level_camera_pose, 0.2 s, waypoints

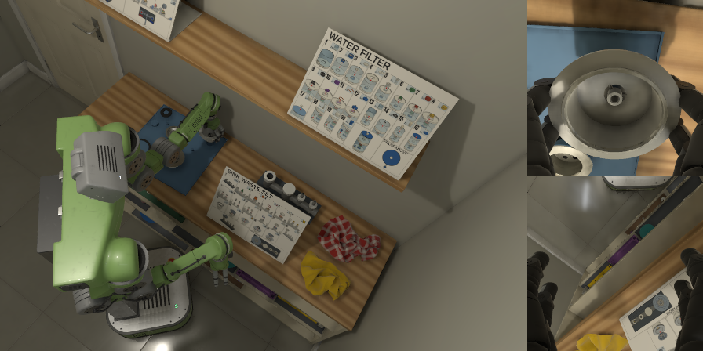R 4 1573 418, 1 100 0, -20 0 98, 126, tips 18 -74 147, 18 74 147, -18 74 147, -18 -74 147. L -69 1684 1107, 0 100 0, 88 0 -47, 85, tips 19 54 147, 18 -47 146, -18 -47 146, -18 46 146. Base. Camera 1775, 10 88 46, 99 -12 0
R501893354501600500480500598126t500500500i500500500m500500500r500500500 L483921527500600500588500453085t500500500i500500500m500500500r500500500 B500500500

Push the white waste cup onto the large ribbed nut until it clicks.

L483921527500600500588500453070t500484500i500524499m500523499r500479499
